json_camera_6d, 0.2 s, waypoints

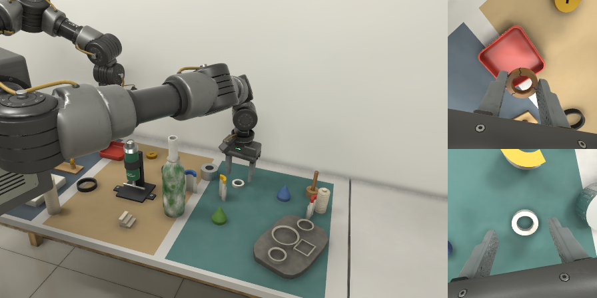R 49 80 1177, -5 86 51, -89 -27 37, 66. L -371 -58 1263, -6 86 50, 41 48 -77, 38. Base. Camera 710, 5 -86 -51
{"right": {"position": [0.049, 0.080, 1.177], "rotation": [-0.456, 0.438, -0.775, -0.889, -0.271, 0.370], "gripper": 0.066}, "left": {"position": [-0.371, -0.058, 1.263], "rotation": [0.910, -0.160, 0.382, 0.410, 0.482, -0.775], "gripper": 0.038}, "base": [0.000, 0.000, 0.000]}

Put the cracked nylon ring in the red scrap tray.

{"right": {"position": [0.049, 0.080, 1.177], "rotation": [-0.456, 0.437, -0.775, -0.889, -0.270, 0.370], "gripper": 0.066}, "left": {"position": [-0.377, -0.041, 1.284], "rotation": [0.891, -0.191, 0.411, 0.450, 0.475, -0.756], "gripper": 0.029}, "base": [0.000, 0.000, 0.000]}
